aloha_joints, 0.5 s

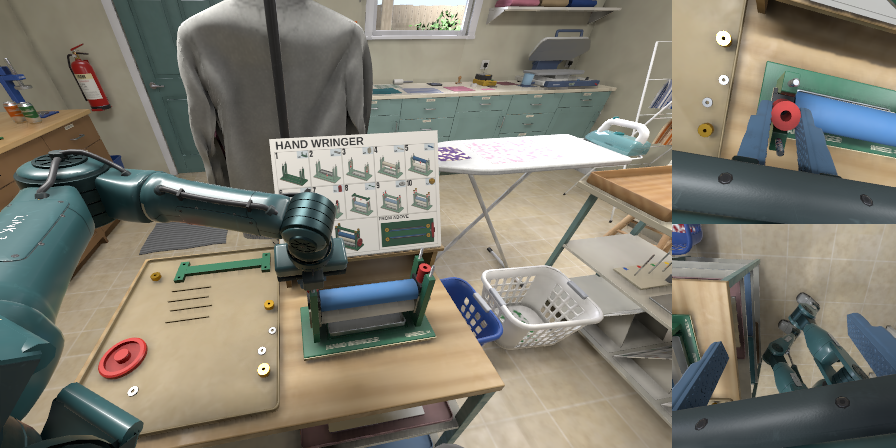R joints 119 72 -91 122 -68 107 -83, 337 -300 355, 0 0 -100, -69 -72 0, 110. L joints 90 49 -97 126 66 -91 -71, 419 203 184, 31 19 -93, 51 -86 0, 23. Torso joints 436. Base. Head 21 36. Camera 111 32 578, 75 29 -59, 36 -93 0
[1.570, 0.856, -1.690, 2.197, 1.146, -1.592, -1.246, 0.21, 2.082, 1.250, -1.596, 2.123, -1.180, 1.872, -1.445, 1.00, 0.436, 0.000, 0.000, 0.000, 0.373, 0.637]

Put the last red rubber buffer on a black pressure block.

[1.546, 0.851, -1.735, 2.186, 1.097, -1.552, -1.231, 0.00, 2.079, 1.250, -1.598, 2.125, -1.183, 1.868, -1.445, 1.00, 0.437, 0.000, 0.000, 0.000, 0.373, 0.637]
